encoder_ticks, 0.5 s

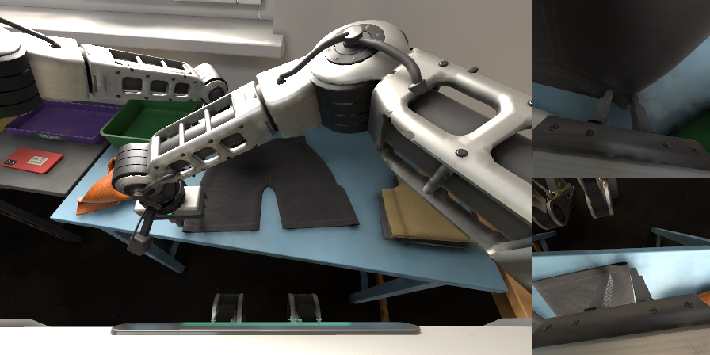R joints 91 -23 -113 80 -90 68 -79, 301 173 795, 8 0 -100, -4 100 0, 32. L joints 92 21 -118 75 90 -54 60, 558 104 796, 22 -6 -97, -4 100 -7, 32. Torso joints 365. Base. Head 0 54. Camera 113 0 1228, 58 0 -81, 0 -100 0
3079,1792,761,2956,1030,2823,1147,32,3095,2283,710,2904,3067,1430,2728,32,365,0,0,2048,2047,2667

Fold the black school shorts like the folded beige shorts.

3027,1818,792,2968,964,2863,1152,18,3086,2272,709,2893,3063,1436,2731,17,369,0,0,2048,2048,2666
